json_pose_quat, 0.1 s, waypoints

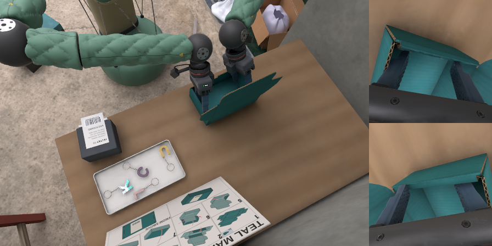R 881 -94 59, 46 -19 -87, -82 29 -50, 67. L 901 88 53, 47 9 -88, 88 3 47, 63. Base. Camera 1122 -372 849, -25 21 -94, 59 81 2
{"right": {"position": [0.881, -0.094, 0.059], "rotation": [0.139, -0.554, 0.792, -0.217], "gripper": 0.067}, "left": {"position": [0.901, 0.088, 0.053], "rotation": [0.143, 0.667, 0.704, 0.198], "gripper": 0.063}, "base": [0.000, 0.000, 0.000]}

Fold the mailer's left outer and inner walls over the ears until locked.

{"right": {"position": [0.882, -0.100, 0.049], "rotation": [0.123, -0.551, 0.798, -0.210], "gripper": 0.066}, "left": {"position": [0.902, 0.098, 0.035], "rotation": [0.136, 0.653, 0.716, 0.205], "gripper": 0.066}, "base": [0.000, 0.000, 0.001]}
